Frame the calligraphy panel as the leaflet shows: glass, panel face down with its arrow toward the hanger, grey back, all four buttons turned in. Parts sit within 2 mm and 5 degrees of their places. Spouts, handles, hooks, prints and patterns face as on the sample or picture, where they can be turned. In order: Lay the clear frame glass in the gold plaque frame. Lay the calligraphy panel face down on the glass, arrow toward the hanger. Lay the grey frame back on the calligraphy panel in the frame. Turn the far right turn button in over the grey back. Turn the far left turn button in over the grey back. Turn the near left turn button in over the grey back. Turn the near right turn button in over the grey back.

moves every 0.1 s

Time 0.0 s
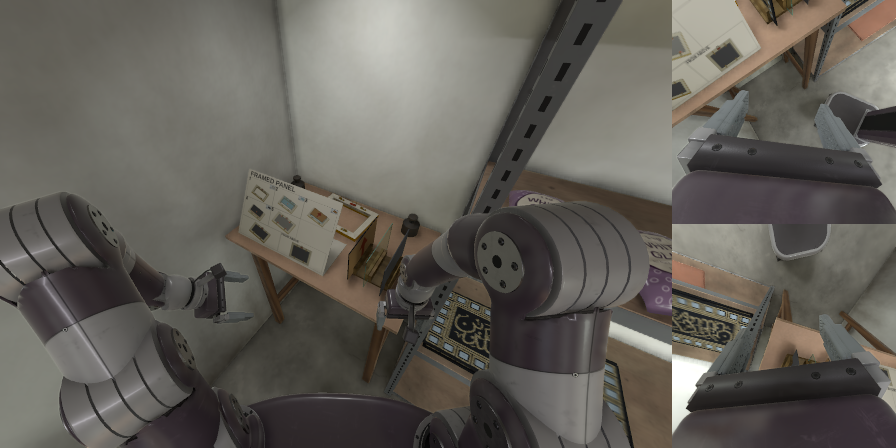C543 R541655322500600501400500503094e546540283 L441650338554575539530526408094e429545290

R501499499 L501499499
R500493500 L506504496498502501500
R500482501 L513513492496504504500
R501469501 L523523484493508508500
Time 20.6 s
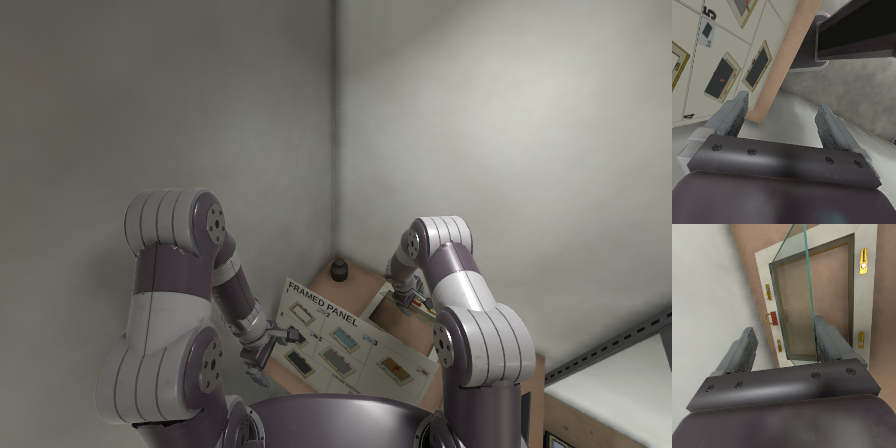C543 R567693359542590511442536427080e544579322 L460678306515598490473495404094e451553305

R487518483
R488521483
R489523484
R492524488
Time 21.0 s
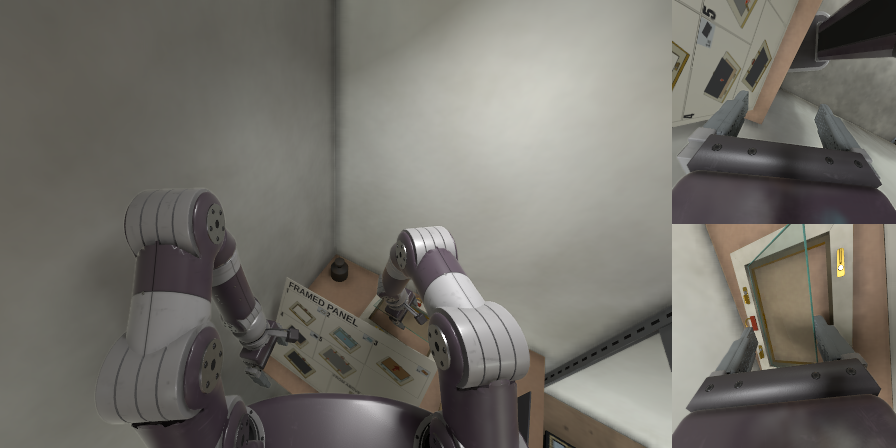C543 R561704352542590511442536427080e540585322 L460678306515598490473495404094e452553305

R494524490
R496521493
R497517495
R497511495
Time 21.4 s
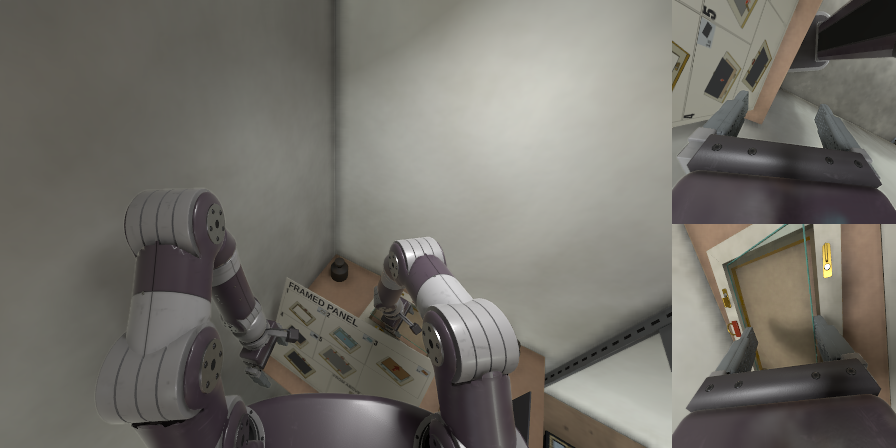C543 R560712350542590511442536427080e538593323 L460678306515598490473495404094e452553305

R497507494
R496503494
R496499494
R497492494
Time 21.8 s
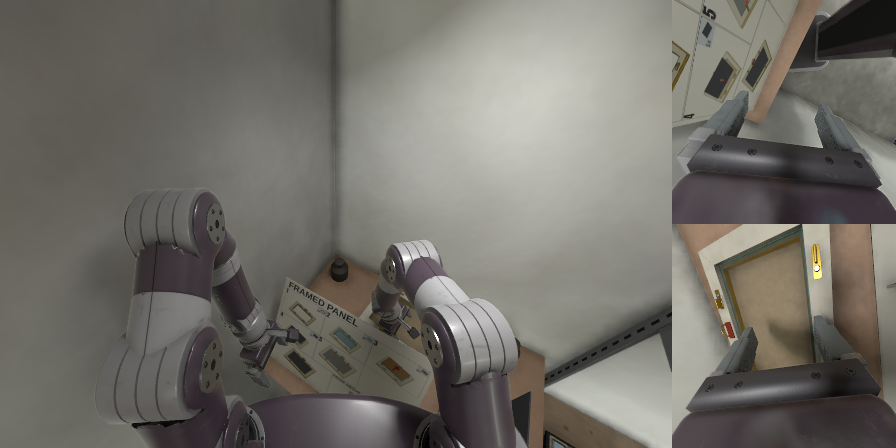C543 R558714348541590512442536427079e537595322 L460678306515598490473495404094e452553305

R497485495499500500500
R498478496e498479498
R499475497e499477497
R500483498e500484497
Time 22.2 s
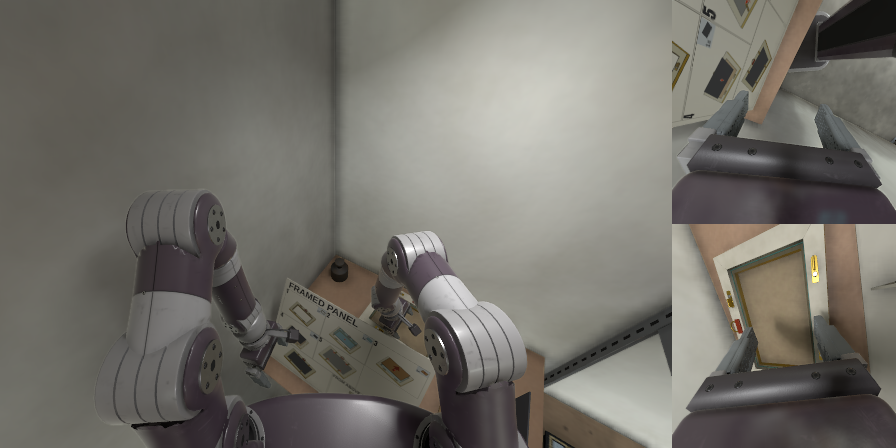C543 R557705347541590511442536427079e536587320 L460679306515598490473495404094e452553305

Re500495499
hold
hold
R504491494499507501500
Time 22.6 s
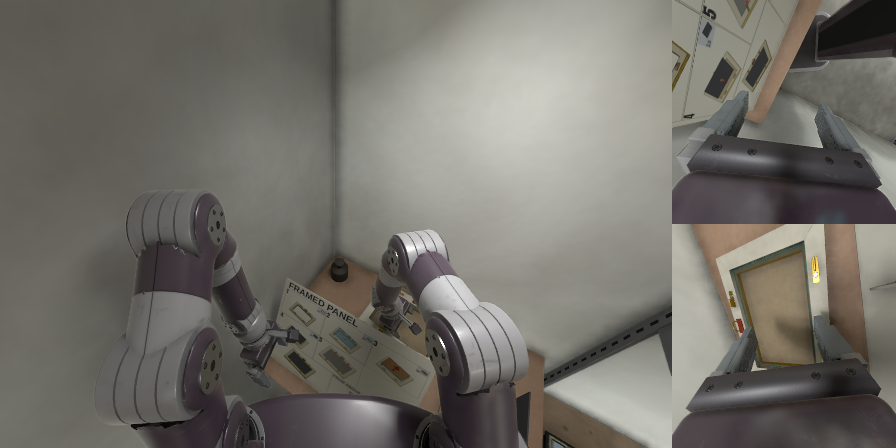C543 R557705346541590511442535426079e536586320 L460679306515598490473495404094e452553305

R509482487498515503494
R519474477497524505500
R528469467495530506486
R533467459494534507500
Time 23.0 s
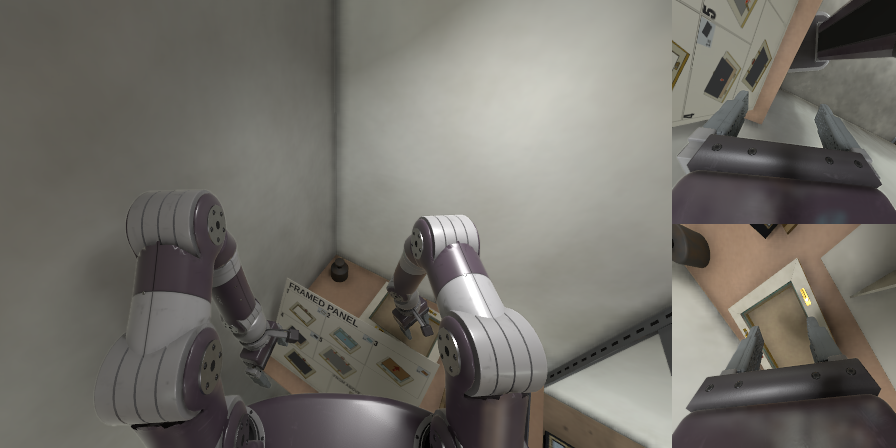C543 R566693335534594491416526452062e545575319 L460679306516598490473495404094e452553305

R533467454494535508488
R531469451493535509500
R529471449492534509489
R525472447490535509500
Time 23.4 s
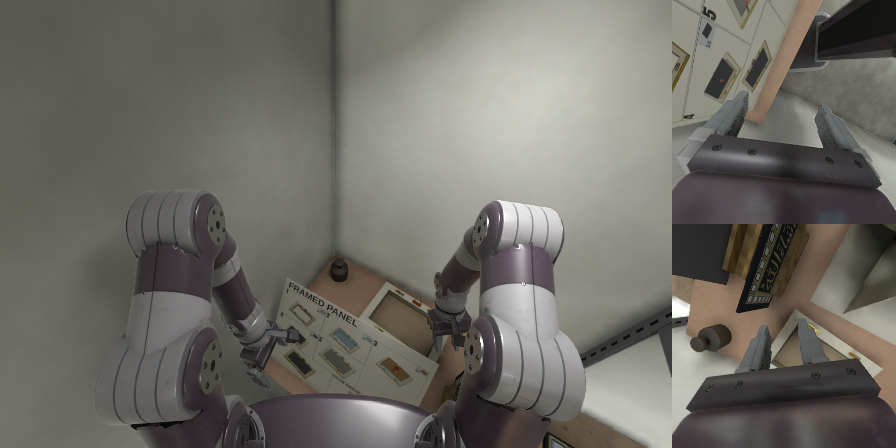C543 R578682318514595472401513492039e563562310 L460679306516598490473495404094e451553305

R522474446489535509495
R517481451489534509500
R512487457489531508500
R505496470491524506500
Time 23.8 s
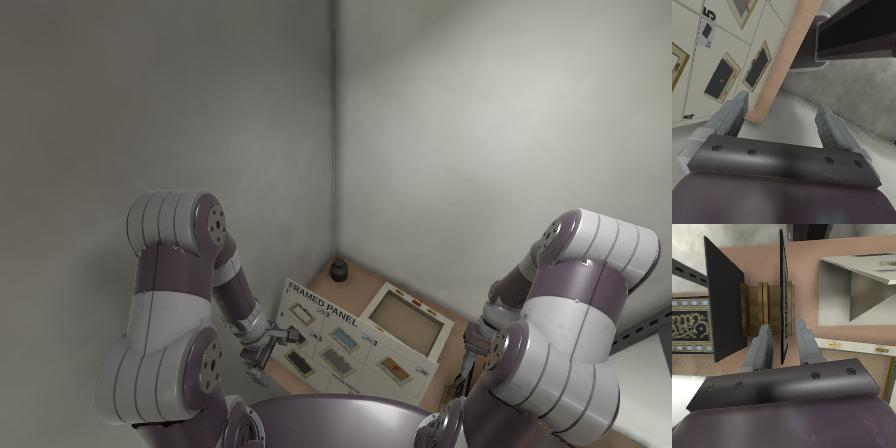C543 R586673296481589458410501543034e579558300 L460679306515598490473495404094e451553306

R501502483494517504500
R499502492497509502500
R499500497
hold
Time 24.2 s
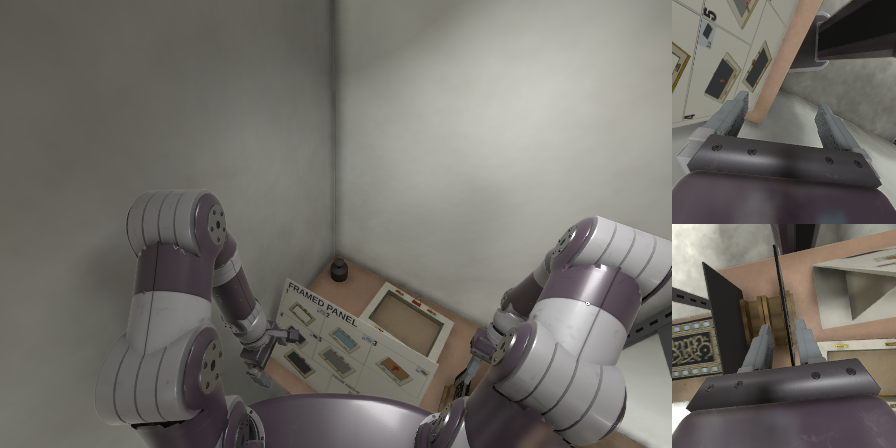C543 R586675293474587458415500553034e584560298 L460679306515598490473495404094e451553305

hold
hold
hold
R498505496
R495511493
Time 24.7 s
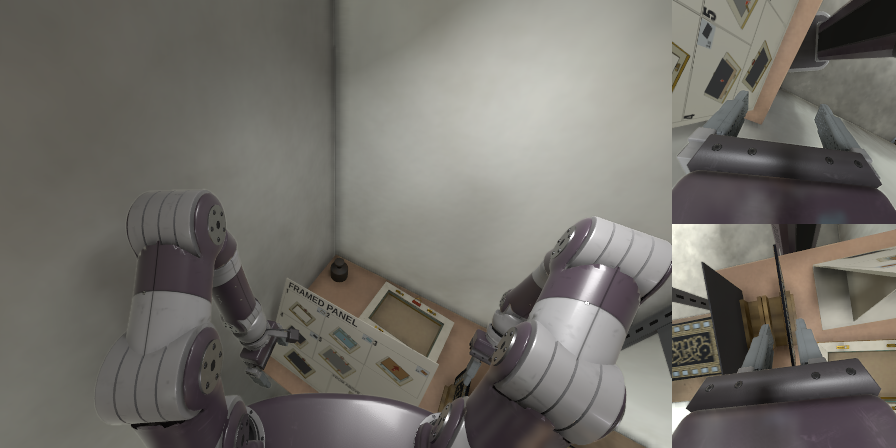C543 R586676292474587458415500553034e585561299 L460679306515598490473495404094e451553305

R492517491
R491520489
R492520489
R494518490
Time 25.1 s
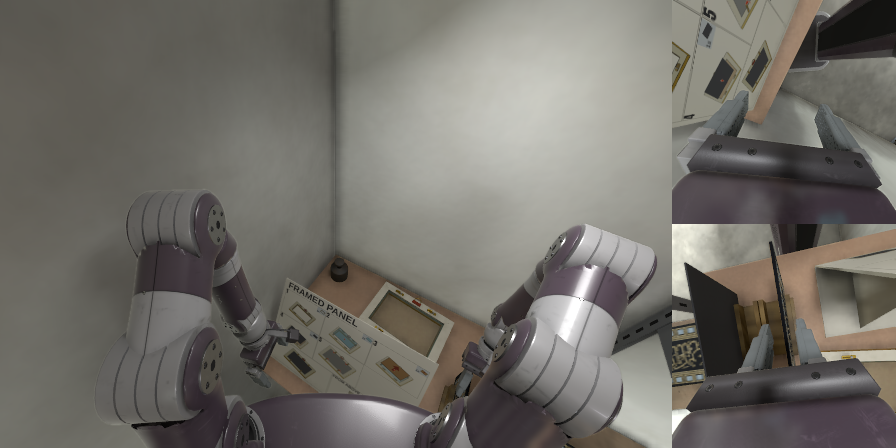C543 R582685288474587457415500553034e587567301 L460679306515598490473495404094e451553305

R495514492
R496509494500500500466
hold
R499500498
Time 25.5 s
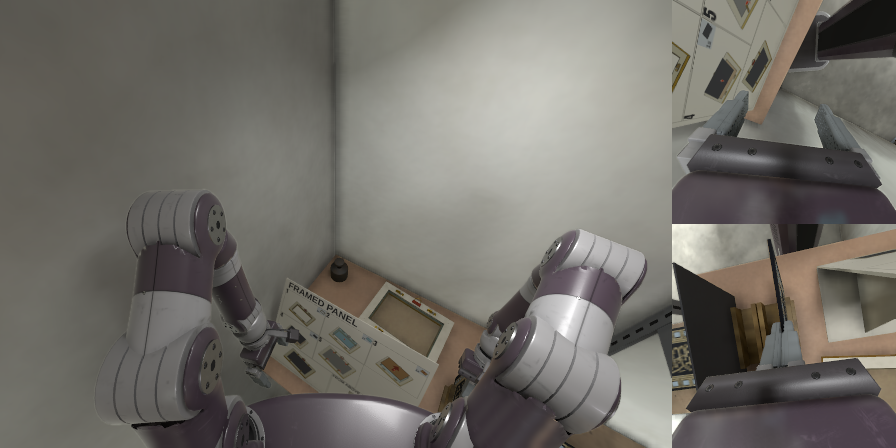C543 R581689287474586457415500553004e589570303 L460679306515598490473495404094e451553305

hold
R499498499
R499489499
R500477499
R499466499
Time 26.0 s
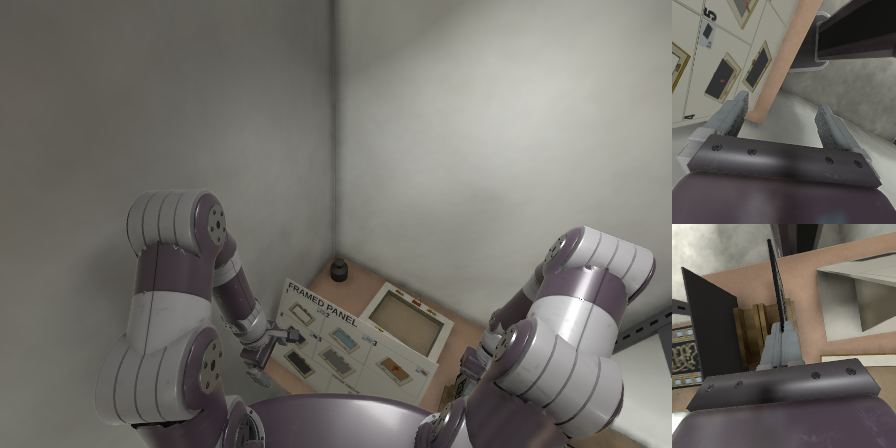C543 R581684286474587458415500553004e587566300 L460679306515598490473495404094e451553305

R501461501501500499500
R509466514505500498500
R517476529510501496500
R523488543513509495500
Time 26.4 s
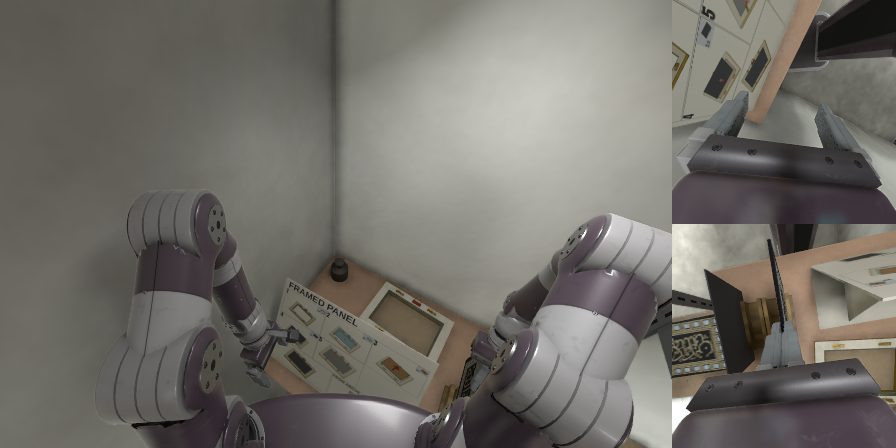C543 R584671291476589462415499553004e581554294 L460679306515598490473495404094e451553306

R525496552514518496500
R520501553513527499500
R513502549511533502500
R505502544509537504500
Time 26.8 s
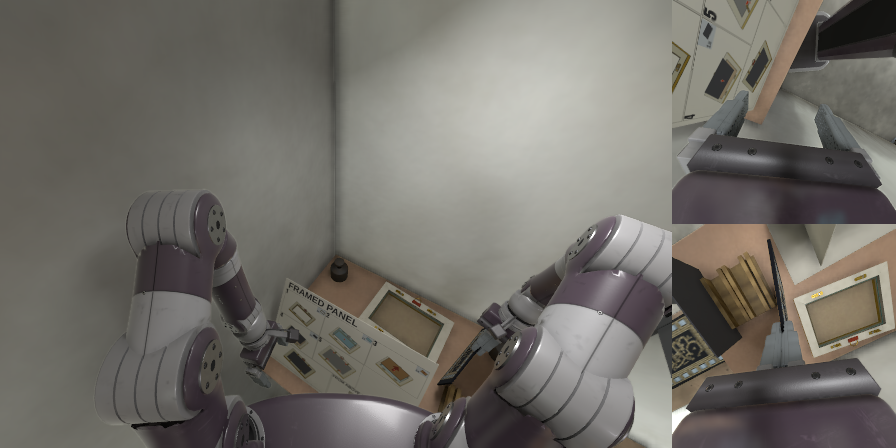C543 R593670312472595487435491575004e585556294 L460679306515598490473495404094e451553305

R498503541506538507500
R490503538503540509500
R484504536500541511500
R476505533496540512500
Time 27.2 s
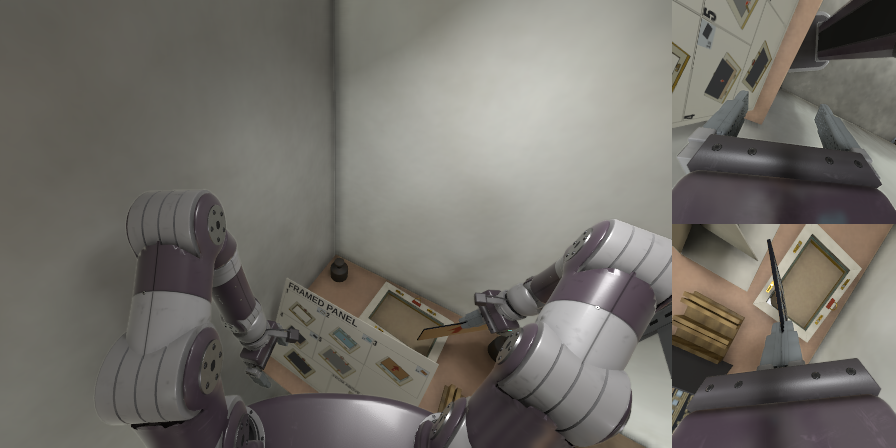C543 R590671332461591515495481598004e587560297 L460679306515598490473495404094e451553305

R468506530492541513500
R458507527488541512500
R452509523485537511500
R451510516484525509500
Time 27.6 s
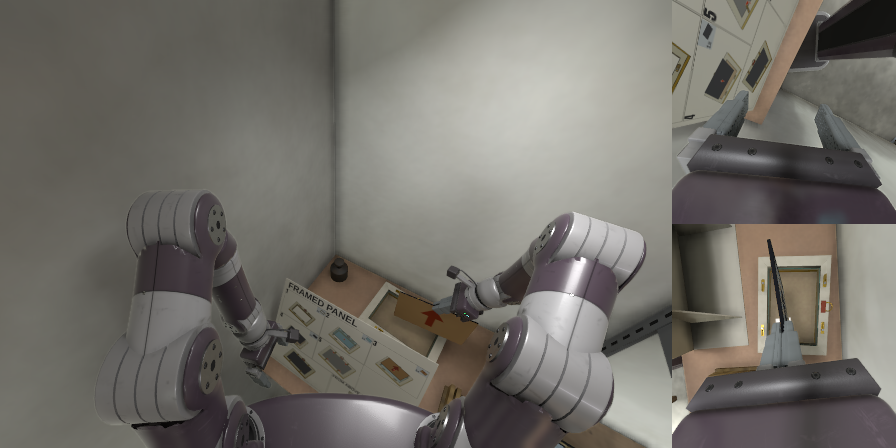C543 R576674344457587525546497589004e581563304 L460679306515598490473495404094e451553305

R453511511484513507500
R464512507488505505500
R478511503493501503500
R490506500
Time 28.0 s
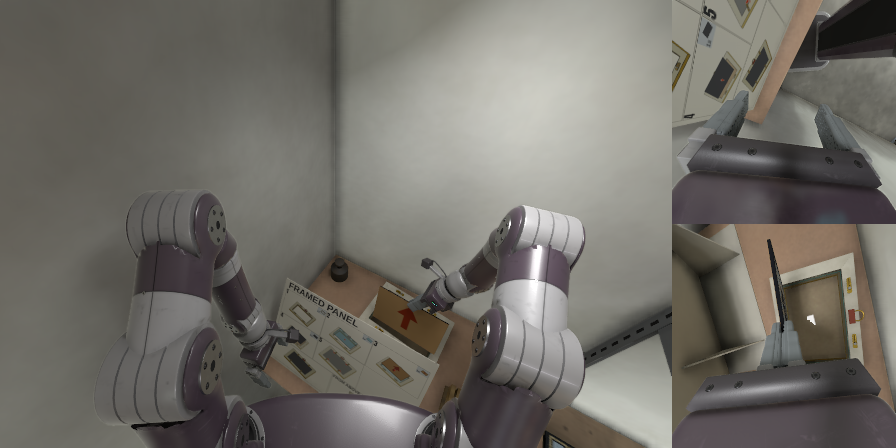C543 R559679348453587515560519577004e574567313 L460679306515598490473495404094e452553305

hold
hold
hold
R499499499
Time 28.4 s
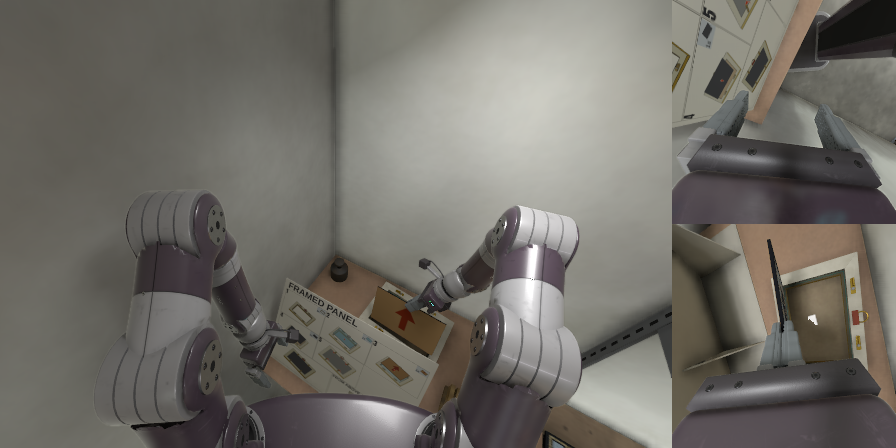C543 R558680349452587514560521577004e574568314 L460679306515598490473495404094e451553305

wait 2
R499499499
hold
R499499499
hold
